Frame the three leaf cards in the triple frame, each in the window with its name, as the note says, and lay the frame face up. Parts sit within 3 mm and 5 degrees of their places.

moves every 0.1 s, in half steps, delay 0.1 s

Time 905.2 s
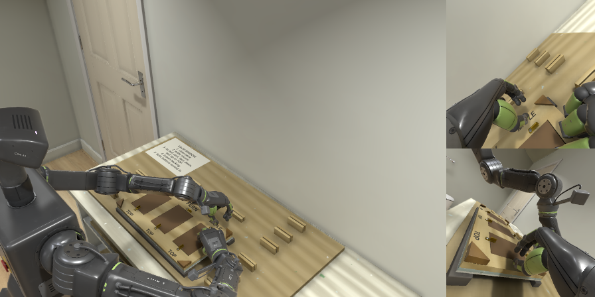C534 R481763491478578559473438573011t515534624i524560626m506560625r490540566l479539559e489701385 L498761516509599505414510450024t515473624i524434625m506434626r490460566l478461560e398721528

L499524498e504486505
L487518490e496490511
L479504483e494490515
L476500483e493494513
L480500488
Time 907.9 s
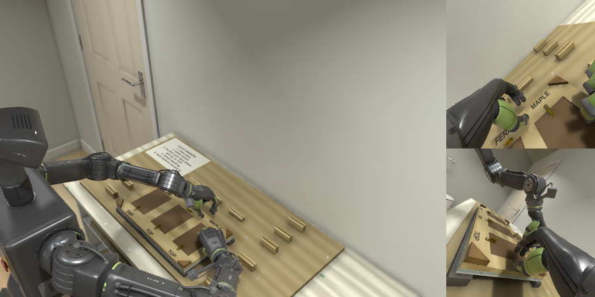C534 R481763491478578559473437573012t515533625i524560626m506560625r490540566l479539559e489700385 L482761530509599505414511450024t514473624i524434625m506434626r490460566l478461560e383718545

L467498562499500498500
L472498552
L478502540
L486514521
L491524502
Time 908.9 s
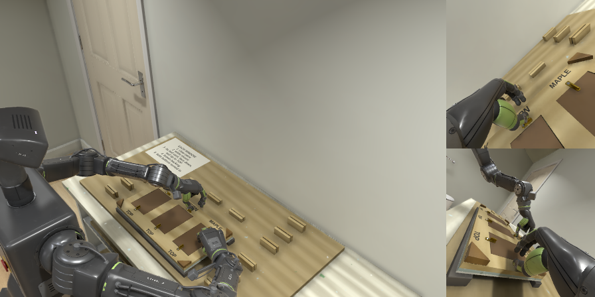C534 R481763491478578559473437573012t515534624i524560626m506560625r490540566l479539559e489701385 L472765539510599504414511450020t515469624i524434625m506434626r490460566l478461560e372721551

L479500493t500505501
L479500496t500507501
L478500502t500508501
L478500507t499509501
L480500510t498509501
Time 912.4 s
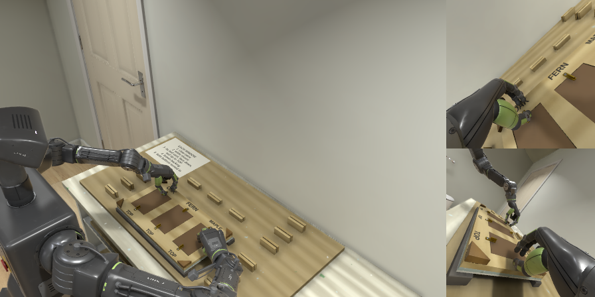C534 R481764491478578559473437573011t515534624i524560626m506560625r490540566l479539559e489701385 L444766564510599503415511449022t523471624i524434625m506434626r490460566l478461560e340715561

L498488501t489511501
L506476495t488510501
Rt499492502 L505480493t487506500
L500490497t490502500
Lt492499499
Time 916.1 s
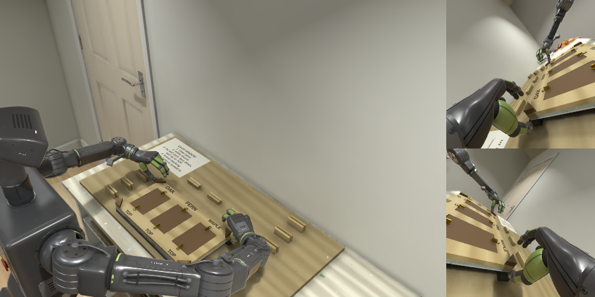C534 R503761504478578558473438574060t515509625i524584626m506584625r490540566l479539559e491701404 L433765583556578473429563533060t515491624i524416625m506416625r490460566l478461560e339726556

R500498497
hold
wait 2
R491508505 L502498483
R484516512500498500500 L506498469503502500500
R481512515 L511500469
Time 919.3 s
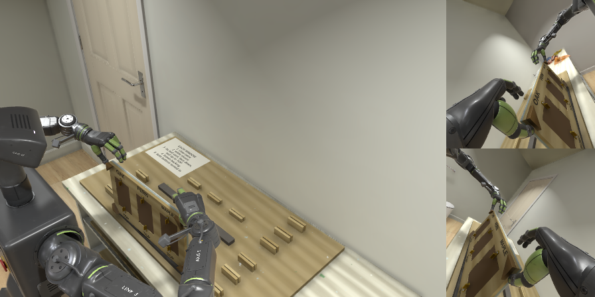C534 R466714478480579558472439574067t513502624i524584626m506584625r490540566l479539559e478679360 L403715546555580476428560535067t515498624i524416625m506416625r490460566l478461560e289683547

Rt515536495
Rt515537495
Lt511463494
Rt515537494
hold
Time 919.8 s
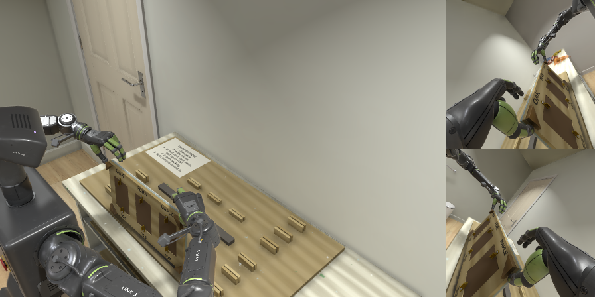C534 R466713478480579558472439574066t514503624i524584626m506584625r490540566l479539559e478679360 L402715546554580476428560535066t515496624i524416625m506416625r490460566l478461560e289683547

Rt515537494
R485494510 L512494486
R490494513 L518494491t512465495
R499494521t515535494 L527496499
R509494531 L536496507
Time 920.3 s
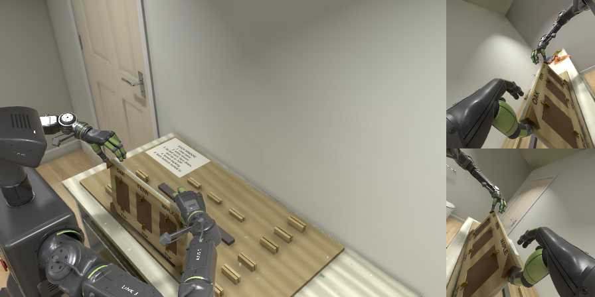C534 R468713479480579557472439574065t515505624i524584626m506584625r490540566l479539559e479678362 L404715548554580476428559535065t514496624i524416625m506416625r490460566l478461560e291687549

R521494542 L548494518
R531494552t514534495 L558492528t513466495
R540494560 L567492536e576566535
R548494567t513533495 L575494543e588556535
R549494568t512532495 L577492546495500494500e593546531
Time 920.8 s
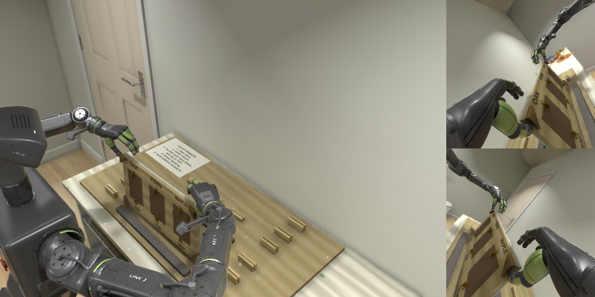C534 R481713491479579557472439574064t516505624i524584626m506584625r490540566l479539559e486675376 L417715559554580475428559535065t514496624i524416625m506416625r490460566l478461560e307703557

R550492570 L578492548e598534527
R550492573t512532496 L578492548t512467496
R550492573t511531496 L578492548
R549492571 L577492546t511468496
R545492567t511530497 L573492541t511469496
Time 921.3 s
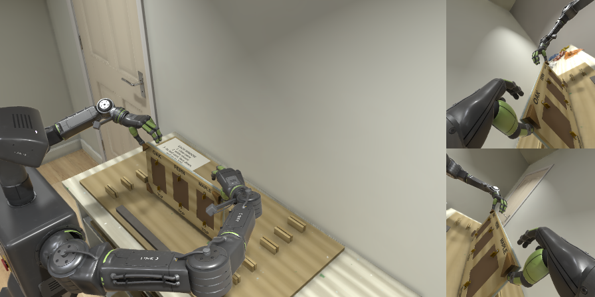C534 R499714508479579557472439574064t516506624i524584626m506584625r490540566l479539559e491676398 L436715577554580475428560535064t515495624i524416625m506416625r490460566l478461560e333708563

R537490560t510529497 L568492535
R529490553 L559492527
R519492544 L548492516t510471497
R506496533 L535496506
R495506522t509529497 L525506496
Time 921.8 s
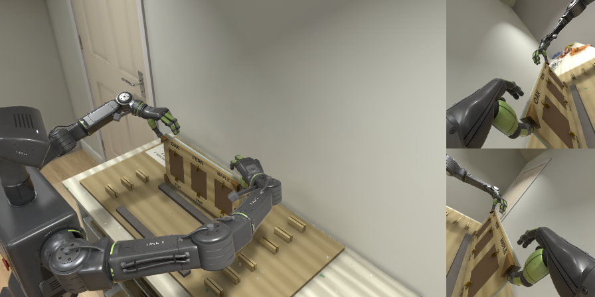C534 R513714520479579557472439574064t516505624i524584626m506584625r490540566l479539559e492679414 L449716589554580475428560535064t516494624i524416625m506416625r490460566l478461560e352705563

R484514512t509528497 L514516486t509472497
R477516506 L505518478
R470512501 L499512473e492514499
R465504494 L494504467e479514499
R457496488t509528498 L487496461t509472498e472514499
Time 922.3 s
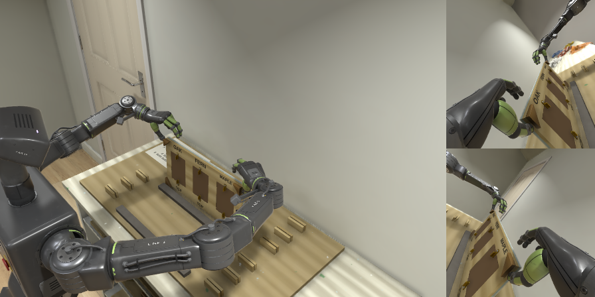C534 R512719519480579557472439574064t515506624i524584626m506584625r490540566l479539559e492682412 L448721588554580475428560535064t515495624i524416625m506416625r490460566l478461560e349708563

R452492482t509527498 L481492454
R447490478 L476490450t509473498
R441494470e498492456 L467494445
R431498460 L458500437
R422504452 L447508427
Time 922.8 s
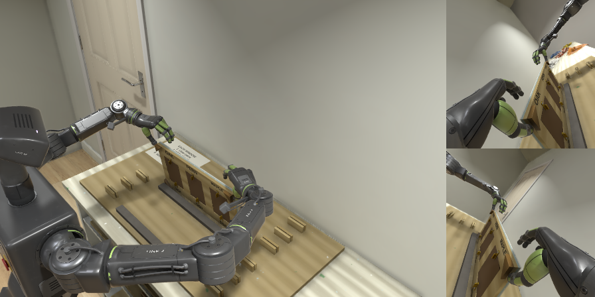C534 R503720511480579558472439574065t514504624i524584626m506584625r490540566l479539559e492679398 L439722580555580475428560535065t514495624i524416625m506416625r490460566l478461560e332711562

R415516444t510529497 L440518417t511472497
R413526441 L439528416e411502478
R414536443t510530497 L440538417t513471497
R418546448 L444548422
R422554452 L447558427
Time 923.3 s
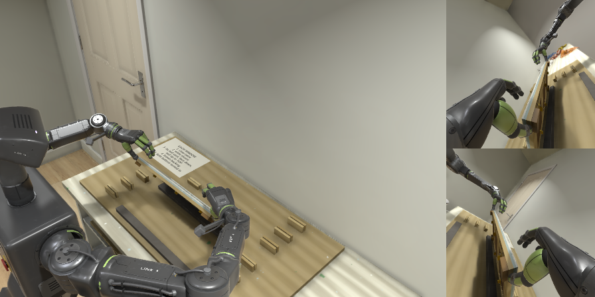C534 R484729495480579558472439574065t513504624i524584626m506584625r490540566l479539559e488685378 L421730563555580476428560535065t511495624i524416625m506416625r490460566l478461560e307710555

R428564457 L454566432494504499500t515471497
R432570462t512531497 L459574435
R440574469 L467580442t516471497e473528473
R447576478 L474580451e481552466
R456572486t514531496 L483574460t516470497e493566465
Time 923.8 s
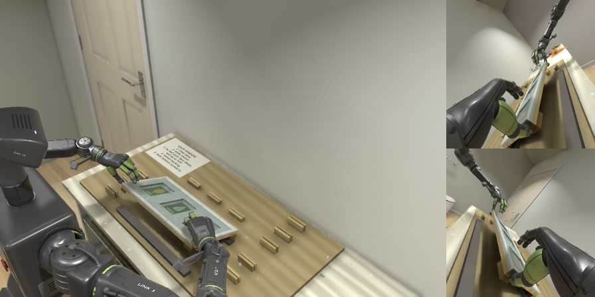C534 R471749482480579558472439574065t512504624i524584626m506584625r490540566l479539559e484695370 L408750551555580476428560536065t512496624i524416625m506416625r490460566l478461560e296712548

R465558494 L491562469t516470497
R472542499t515532496 L499546476
R475526504 L503530478t515469496
R478512507t515531496 L505516481
L505506481t514469496
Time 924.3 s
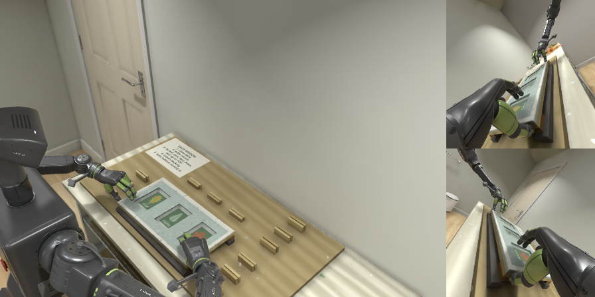C534 R468762479481580557472439574062t512507624i524584626m506584625r490540566l479539559e483701370 L405764548554580476428559536065t515495624i524416625m506416625r490460566l478461560e296720544

Rt516528497 Lt513470496
Rt516527497
Rt516526497i500501500 Lt513472497i500499500m500499500
R484498505t517514501i500513500m500512500 L504502486t514485501i500487500m500487500
R492498496505498506500t519503503i500518500m500520500 L496500495t515493503i500481500m500480500
R500494487t518498503 L488498504t514497503
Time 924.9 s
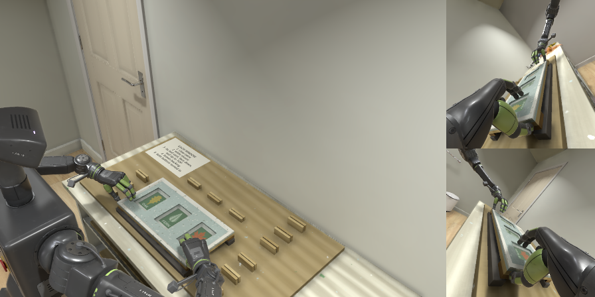C534 R468762479480580557472439574068t515508624i524591626m506590626r490540566l479539559e483701370 L404764549554580475428559536069t517493625i524409626m507409626r490460566l478461560e296720544

R508492478t515494501 L481494512t511502501e493512488
R513476477t507492498i500503499 L483476514t504509499i500498500e490504490
R512454483t494489498 L487454510t494514498e489486499
R514432489t488488498 L491432512t488515498e488476504
R521416491t486491498 L494418518t488510498e491472507
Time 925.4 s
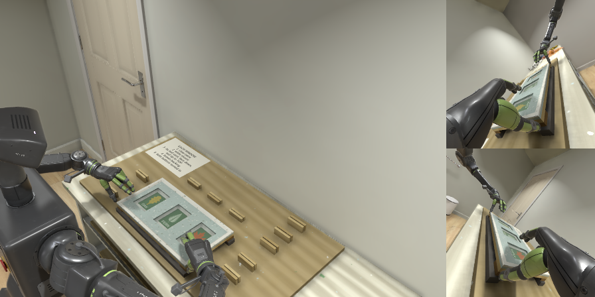C534 R471755474478578558473438573092t528497625i524603625m506604625r490540566l479539559e481696365 L400757552555579473429561535091t525502626i524397625m507396625r490460566l478461560e293718543

R528410493t490495499 L494410525t492506498e496478508
R529408492 L495408527e500472513
R529412492 L497414528
R528418493 L495418527e508482514
R523432494 L497430522e510494510
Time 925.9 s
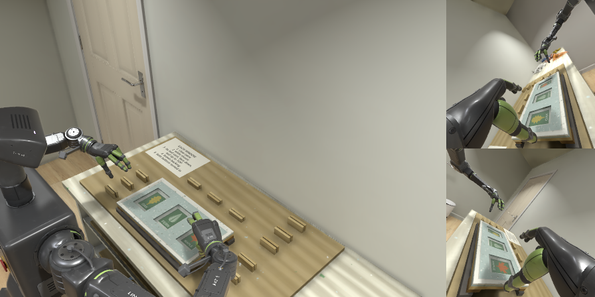C534 R479731473478578558473438573096t516490624i524604625m506604625r490540566l479539559e478688359 L399733560555579473429561534096t515510623i524398625m507396625r490460566l478461560e293710546

R519444495 L498444517
R515458496 L497458512
R508470497 L496472508
R503482498 L498484504
hold
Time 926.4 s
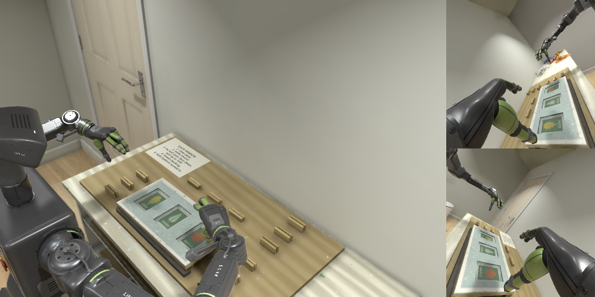C534 R483719472478578558473438573096t516490624i524604625m506604625r490540566l479539559e477686359 L399721564555579473429562534096t515510623i524398625m507396625r490460566l478461560e295708548

L499498498
hold
hold
hold
hold
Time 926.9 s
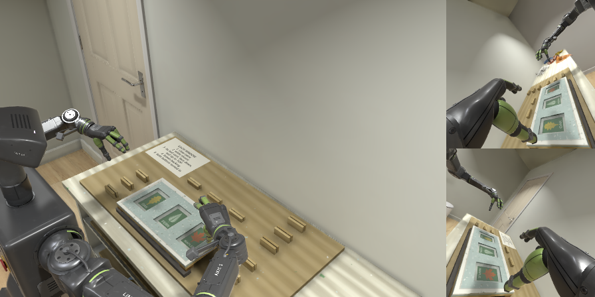C534 R484719472478578558473438573096t516490624i524604625m506604625r490540566l479539559e478686359 L399721565556579473429562534096t515510623i524398625m507396625r490460566l478461560e295708548

hold
hold
hold
hold
hold
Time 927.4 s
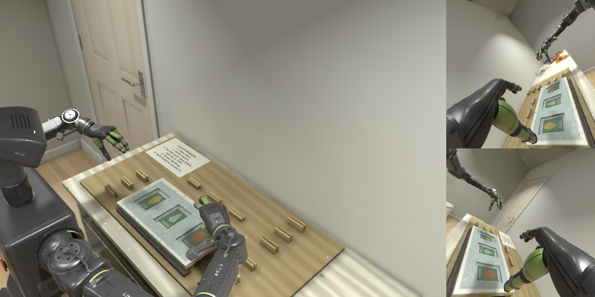C534 R484719472478578558473438573096t516490624i524604625m506604625r490540566l479539559e477686359 L399721565556579473429562534096t515510623i524398625m507396625r490460566l478461560e295708548

done
